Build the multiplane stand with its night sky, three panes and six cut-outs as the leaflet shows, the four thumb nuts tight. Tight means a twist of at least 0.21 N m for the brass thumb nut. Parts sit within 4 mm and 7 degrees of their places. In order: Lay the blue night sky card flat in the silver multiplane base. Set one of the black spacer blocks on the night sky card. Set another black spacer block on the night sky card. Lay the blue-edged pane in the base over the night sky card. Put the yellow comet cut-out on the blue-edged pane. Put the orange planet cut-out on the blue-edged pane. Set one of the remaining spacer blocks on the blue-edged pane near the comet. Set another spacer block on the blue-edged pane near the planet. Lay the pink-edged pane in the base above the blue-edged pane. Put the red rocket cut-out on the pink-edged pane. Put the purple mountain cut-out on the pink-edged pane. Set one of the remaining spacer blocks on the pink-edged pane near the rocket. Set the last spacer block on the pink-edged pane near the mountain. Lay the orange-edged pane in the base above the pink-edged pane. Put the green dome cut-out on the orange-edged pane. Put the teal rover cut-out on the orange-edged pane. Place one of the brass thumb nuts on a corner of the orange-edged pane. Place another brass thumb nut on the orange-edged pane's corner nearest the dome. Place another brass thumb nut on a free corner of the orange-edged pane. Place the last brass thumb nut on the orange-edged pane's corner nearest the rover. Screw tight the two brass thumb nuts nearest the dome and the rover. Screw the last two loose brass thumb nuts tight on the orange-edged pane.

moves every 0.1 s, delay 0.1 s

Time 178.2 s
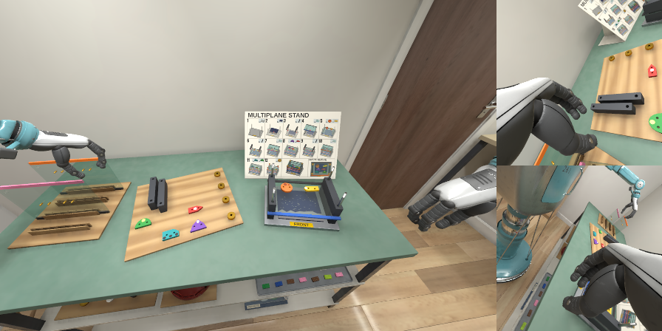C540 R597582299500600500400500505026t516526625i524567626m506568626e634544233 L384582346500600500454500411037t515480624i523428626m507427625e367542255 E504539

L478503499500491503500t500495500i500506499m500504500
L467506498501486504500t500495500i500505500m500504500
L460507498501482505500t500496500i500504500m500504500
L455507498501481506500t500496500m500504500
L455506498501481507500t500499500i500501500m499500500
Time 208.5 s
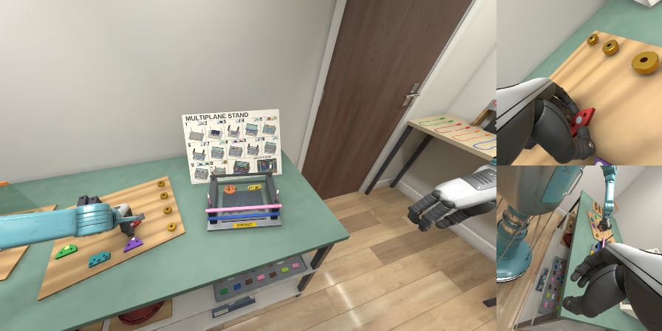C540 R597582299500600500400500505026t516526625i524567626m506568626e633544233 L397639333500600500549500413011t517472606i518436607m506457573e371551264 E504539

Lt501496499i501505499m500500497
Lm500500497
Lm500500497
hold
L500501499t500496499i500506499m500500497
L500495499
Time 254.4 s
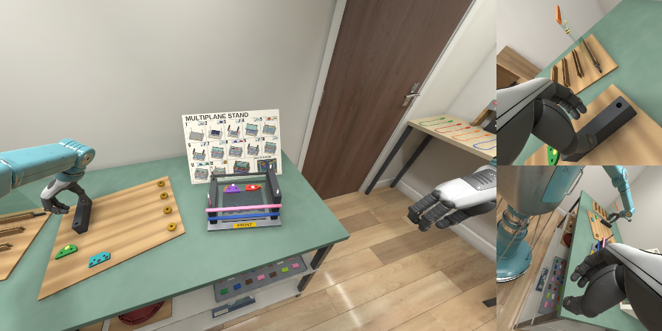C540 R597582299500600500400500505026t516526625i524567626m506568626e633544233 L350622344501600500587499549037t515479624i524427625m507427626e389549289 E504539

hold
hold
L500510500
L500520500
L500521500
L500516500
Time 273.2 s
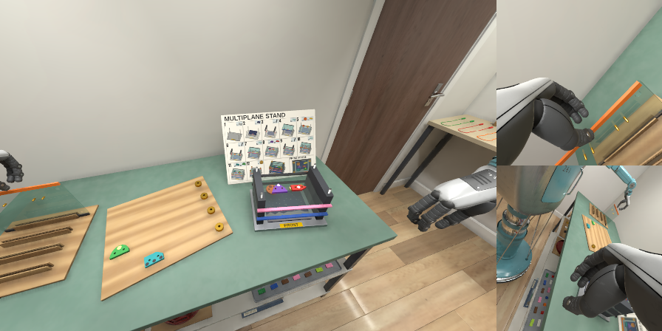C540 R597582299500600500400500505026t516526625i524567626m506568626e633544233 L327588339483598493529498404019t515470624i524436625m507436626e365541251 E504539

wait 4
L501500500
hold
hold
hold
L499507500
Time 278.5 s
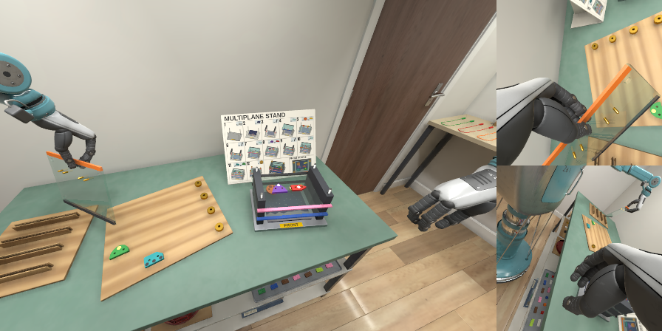C540 R597582299500600500400500505026t516526625i524567626m506568626e633544233 L388571339469589467459456420000t515461624i524446625m506447625e374534270 E504539

L534492494494515506500
L532492493494515507500
L530492492494515507500m498509495
L528493491495515508500e512490512
L527494491496515510500
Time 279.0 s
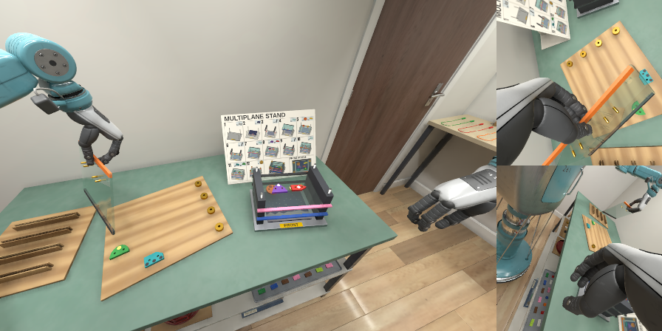C540 R597582299500600500400500505026t516526625i524567626m506568626e633544233 L405566336450581469444443440000t516462625i524447625m507447624e380531279 E504539

L526494491497515510500
L526495492497515510500
L526494493497516510500e516486512
L526493493497516510500e518478510
L526492492497515510500e520473508
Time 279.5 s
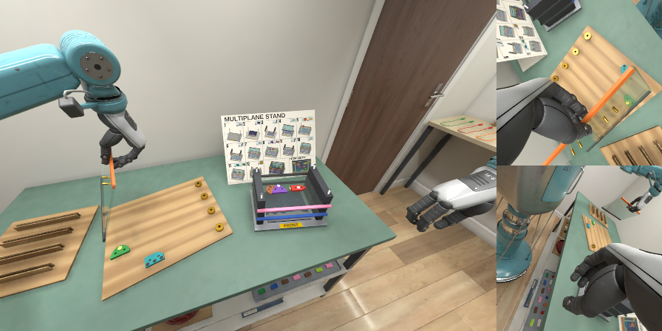C540 R597583299500600500400500505026t516526625i524567626m506568626e634544233 L419564332429568483442429460000t515462625i524447625m505447624e388526285 E504539

L526492493497515510500e523472508
L526492493497515510500e524473507
L526493494496515510500e528473507
L527493494496515510500e529475506
L527492495497515510500e527486509
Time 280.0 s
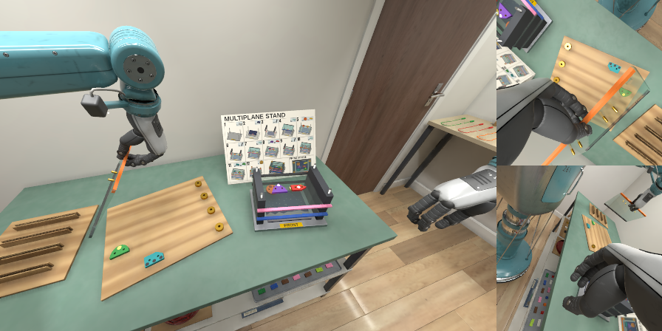C540 R597582299500600500400500505026t516526625i524567626m506568626e634544233 L432559328415553503448417481000t515462625i524447625m505447624e400511289 E504539

L528493495498515510500
L528494496498515510500
L528495498498515510500
L528498499499515509500
L529501500501516509500
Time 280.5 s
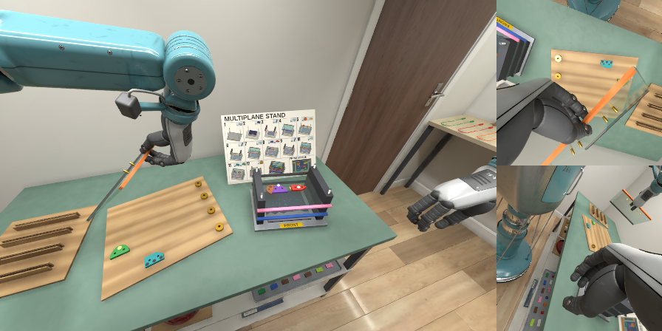C540 R597582299500600500400500505026t516526625i524567626m506568626e633544233 L447555327411537526461408498000t515462625i524447625m505447624e416506294 E504539

L529504501502516509500
L529506502503516508500
L529508503504516507500e528499504
L530511504505516507500e529501504
L530514505506516506500e530504504
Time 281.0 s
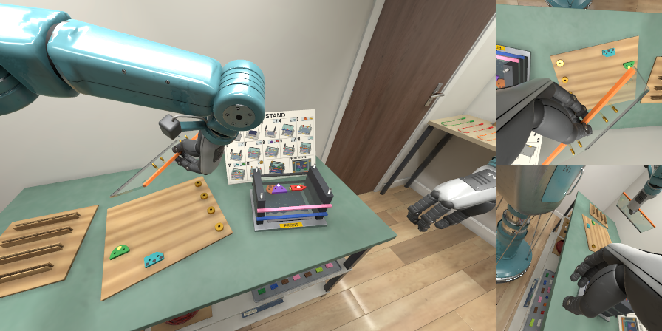C540 R597582299500600500400500505026t516526625i524567626m506568626e633544233 L463557329418522553476403503000t515462625i524447625m505447624e431505297 E504539

L531516506506516506500e529506504
L532517507507516505500t501480492m500510495e530507503
L533518506508516505500e529507502
L533518505508517505500e529511502
L534518505507517505500e525519505
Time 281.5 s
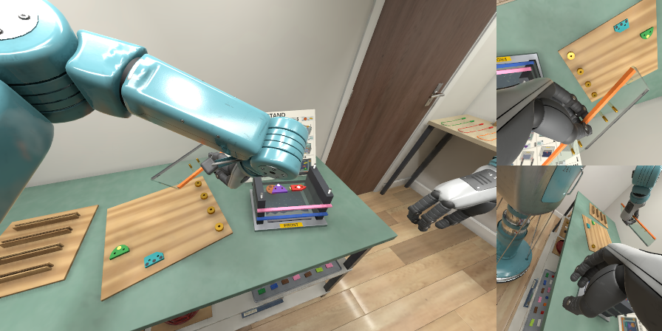C540 R597582299500600500400500505026t516526625i524567626m506568626e633544233 L481565333436506577486401497000t515462625i524447625m505447624e447508299 E504539

L535517504507517505500e522526507
L535517503508517505500e521531507
Re500500500 L536517503508517505500e519534506
L536517502508516505500e517536505
L537518501508517505500e514539504
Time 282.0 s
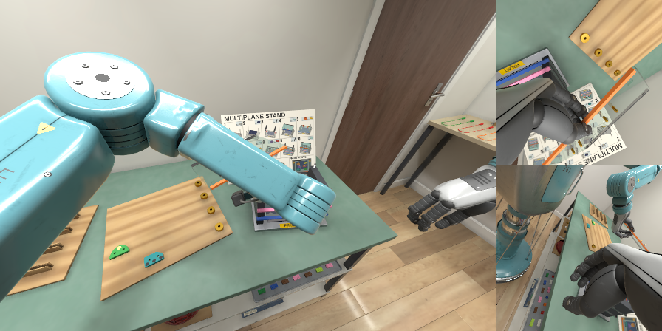C540 R597582299500600500400500505026t516526625i524567626m506568626e633544233 L501574335463490592493401487000t515462625i524447625m506447625e459522302 E504539

L537518500508517505500e515539501
L537518500507517505500e513538499
L538518499507517505500e512538497
L537517498508516505500e511537495
L532515498507514504500e508530495
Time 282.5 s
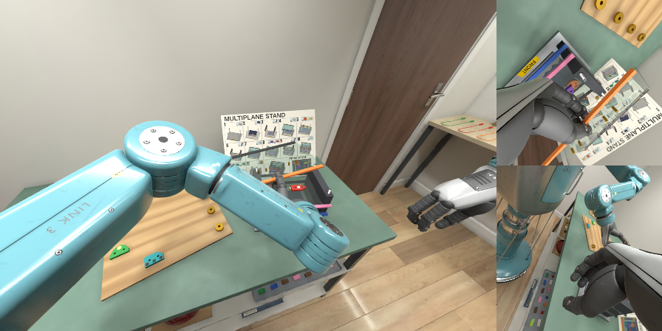C540 R597582299500600500400500505026t516526625i524567626m506568626e633544233 L523584335494476597495403476000t515463625i524447625m506447625e467543302 E504539

L524511498505511503500e506521495
L513506499503506502500e503511497
L504502500502502501500
hold
hold
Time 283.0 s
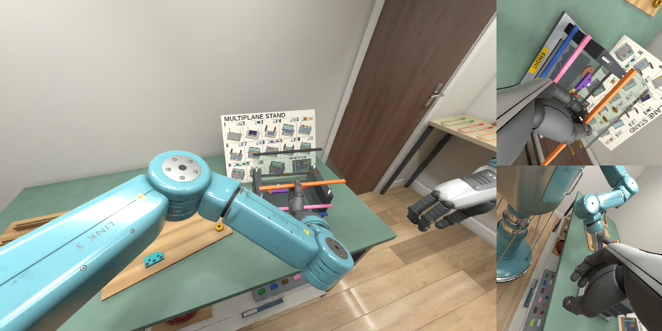C540 R597582299500600500400500505026t516526625i524567626m506568626e633544233 L534588334511468594496405469000t515463625i524447625m506447625e470553300 E504539

hold
hold
L499503500t500480492
L499508500501501501500e498512499
L499514500500501502500e496519498
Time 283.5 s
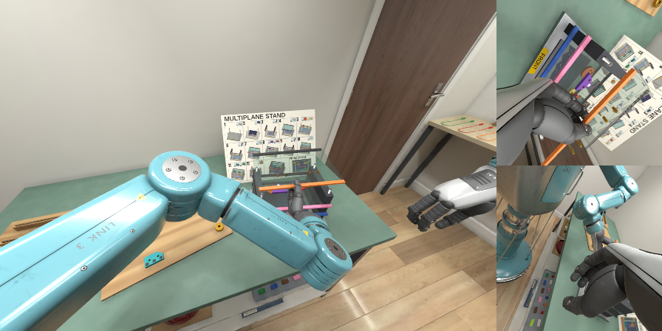C540 R597582299500600500400500505026t516526625i524567626m506568626e633544233 L534589334511468594496405469000t515463625i524447625m506447625e470553300 E504539

L498517500500500502500e496521497
L499514500500500502500e497518497
L499510500e497513498
L499505500e498507499
hold
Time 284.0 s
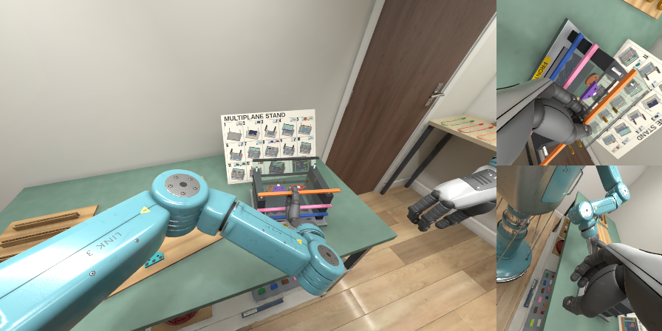C540 R597582299500600500400500505026t516526625i524567626m506568626e633544233 L534597334513470594499405470000t515463625i524447625m506447625e468563299 E504539

hold
hold
L501501501
L501504501e498508498
L501504500e497511497
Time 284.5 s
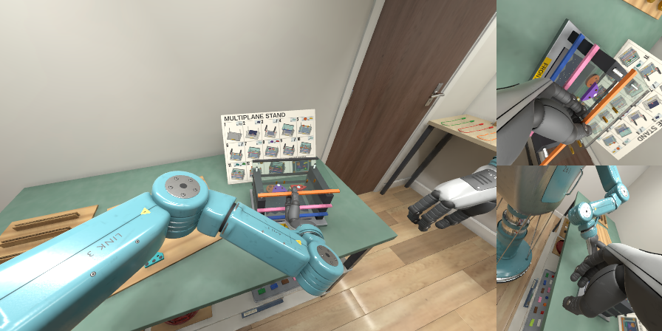C540 R597582299500600500400500505026t516526625i524567626m506568626e633544233 L534597334513470594499405470000t515463625i524447625m506447625e468563299 E504539

L500504500e498510497
L500502500e497508498
L499502500e496508499
L499501500e497507498
Le497508498
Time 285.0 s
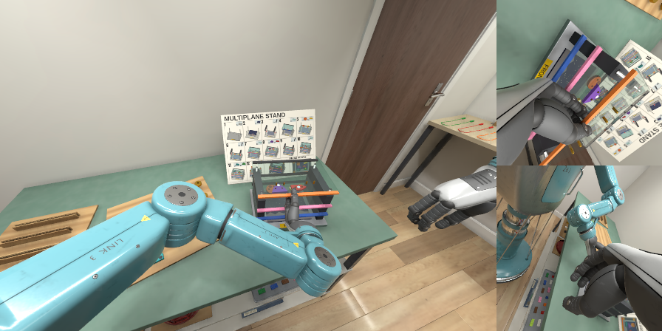C540 R597582299500600500400500505026t516526625i524567626m506568626e633544233 L534599334513470594499405470000t515463625i524447625m506447625e466568297 E504539

L500500499501500499500
L500502499e497507498
L501501500e498508497
L502501500e499508496
Le499507497
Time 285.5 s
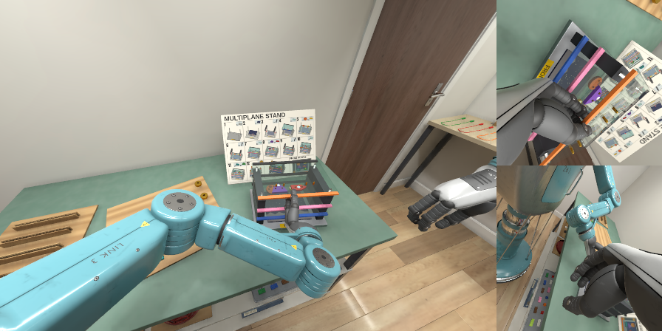C540 R597582299500600500400500505026t516526625i524567626m506568626e633544233 L534600334512469594498405469000t515463625i524447625m506447625e465573296 E504539

L500501501
Le496507498
L499501501
L499502499e497508496
L500503499e498509495
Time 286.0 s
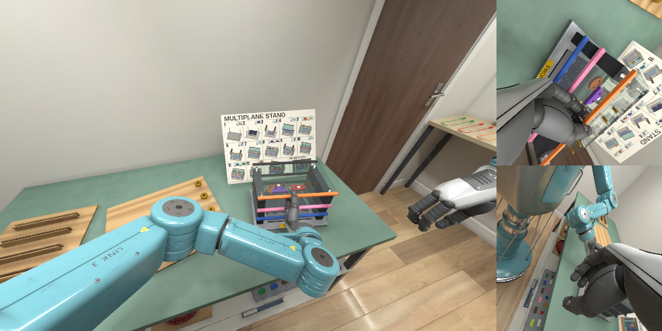C540 R597582299500600500400500505026t516526625i524567626m506568626e633544233 L534601335512469594498405469000t515463625i524447625m506447625e464576295 E504539

L500504499e498509495
L500504500e498508496
hold
hold
hold
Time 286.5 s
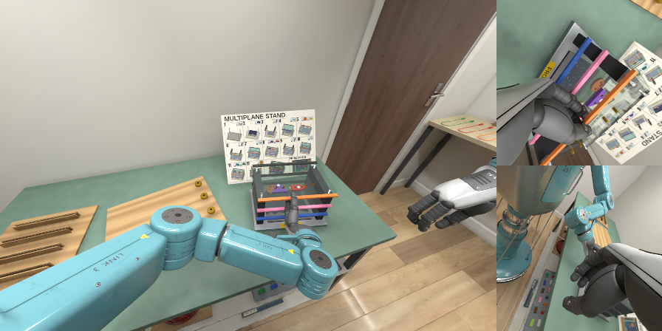C540 R597582299500600500400500505026t516526625i524567626m506568626e633544233 L534602334512470594498405470000t515463625i524447625m506447625e463580293 E504539

L499497500497500501500
L499493500493500501500e497502500
L500490499489500501500e496504499
L501491499487500501500e498501500
L501495499488500501500t501479492i497508496
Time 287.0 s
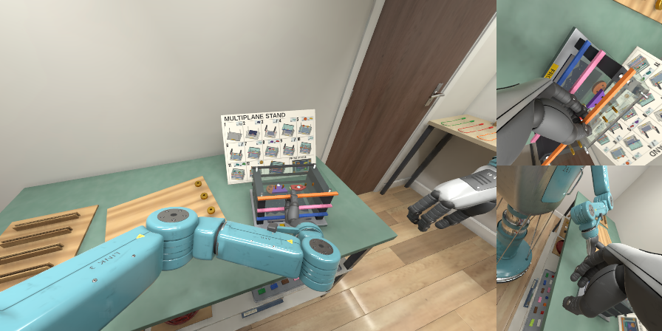C540 R597582299500600500400500505026t516526625i524567626m506568626e633544233 L534600334513483598500401483000t515463625i524447625m506448624e462581293 E504539

L500501499489500502500e501494503
L500503499489500502500
L500503499489500501500
L500504499488500501500e502493504
L500504500488500501500e502487507
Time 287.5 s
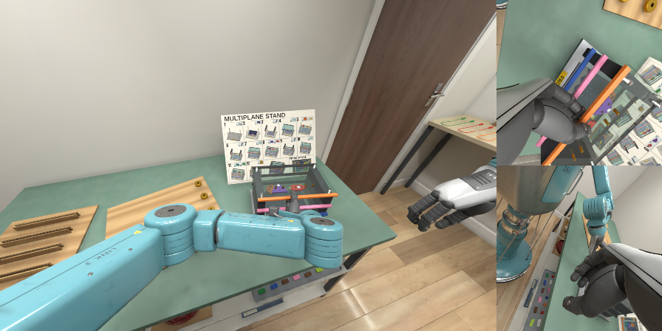C540 R597582299500600500400500505026t516526625i524567626m506568626e633544233 L534602334513505599502400505000t514462624i522447625m506447625e462579294 E504539

L501503500490500501500e502488506
L500502500493500501500
L500501500496500500500e500492504
L500501501e501491504
Le501493503
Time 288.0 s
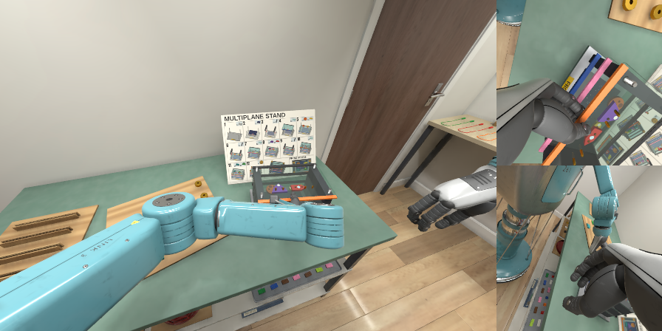C540 R597582299500600500400500505026t516526625i524567626m506568626e633544233 L534603334513518597504402518000t514461624i522446625m506447625e463574297 E504539

L499501500
L499501499t501482493m500512494
hold
L500501499
L501501499i499508497m498510494
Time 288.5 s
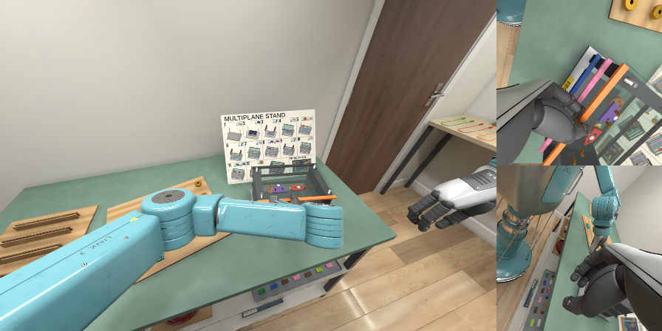C540 R597582299500600500400500505026t516526625i524567626m506568626e633544233 L534603334513518597504402518000t515461624i522446625m508447625e463572298 E504539

hold
L500501500
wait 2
Lt500490497i499504498m498505497
Lt500499500i499500500m500501500
Lt500501500i500499500m500499500
Lt500501500i500498500m501498500
Lt500501499i500498500m500498499
Lt500502499i500497500m500497499
Lt500508499i501491500m500490500
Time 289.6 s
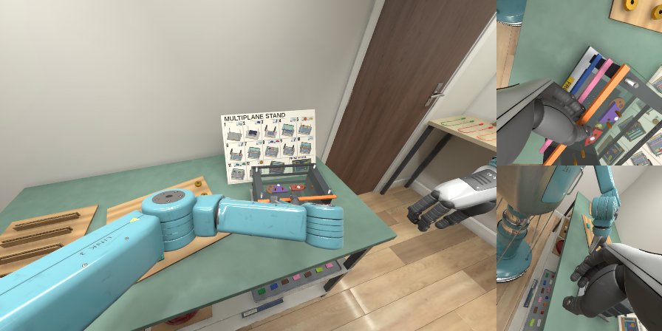C540 R597582299500600500400500505026t516526625i524567626m506568626e633544233 L534604334513519597504402518006t515465625i523444625m508445625e463572297 E504539

Lt500508499i501493500
Lt500504500m499494500
Li500498500m498498500
hold
hold
